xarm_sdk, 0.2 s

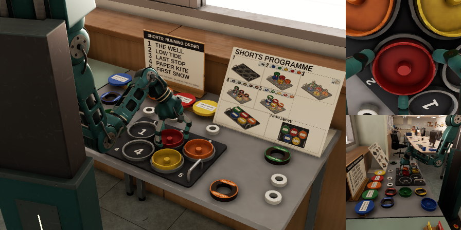R 400 -178 38, 0 0 -100, -21 98 0, 99, tips 0 -58 153, 50 29 153, -50 29 153. Base. Camera -874 -559 954, 81 24 -53, 26 -96 -2
arm.set_servo_cartesian([399.7, -177.7, 37.9, -179.9, 0.1, -168.0])
arm.set_gripper_position(567)
arm.move_thumb(0.0, -57.6, 152.5)
arm.move_index(49.9, 28.8, 152.6)
arm.move_middle(-49.9, 28.8, 152.6)
base.move(0.0, 0.0, 0.0)

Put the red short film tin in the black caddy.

arm.set_servo_cartesian([399.6, -177.7, 38.0, -179.9, 0.1, -168.1])
arm.set_gripper_position(619)
arm.move_thumb(0.0, -61.5, 152.5)
arm.move_index(54.5, 31.6, 152.6)
arm.move_middle(-54.5, 31.6, 152.6)
